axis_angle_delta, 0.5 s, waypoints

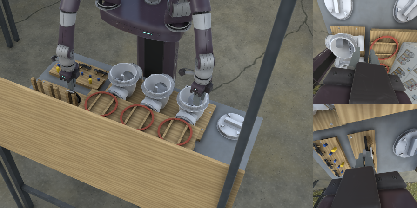R 470 -180 149, -1 -1 -100, 100 1 -1, 9. L 409 433 282, 0 0 -100, 99 -17 0, 30. Base. Camera 1531 697 1559, -61 -25 -76, -41 91 3

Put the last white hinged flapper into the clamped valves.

right position: -1.1 2.8 14.6; gripper: 0.0
left position: -0.1 0.0 0.0
base: 0.0 0.0 0.0
